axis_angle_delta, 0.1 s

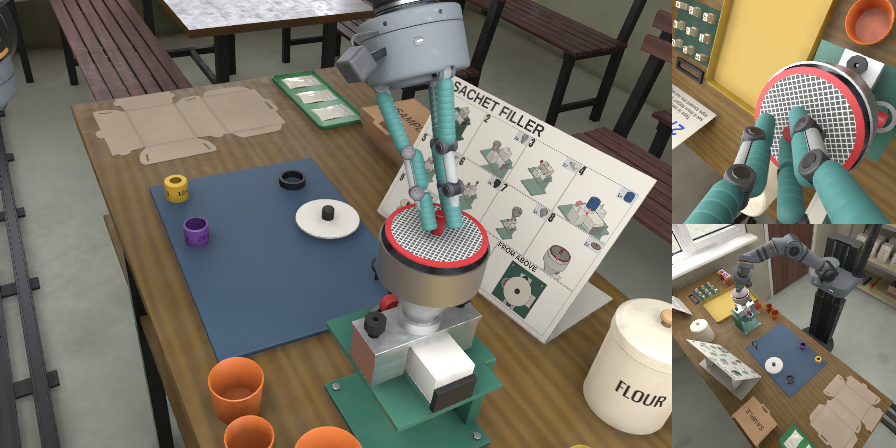R 581 -329 348, -2 -52 -85, -85 45 -26, 16. Base. Camera 204 -689 710, 45 66 -60, 85 -52 7

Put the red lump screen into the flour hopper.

position: -0.1 0.1 -2.0; rotation: 0.18 -0.38 0.91 0.1; gripper: 0.0
base: 0.0 0.0 0.0
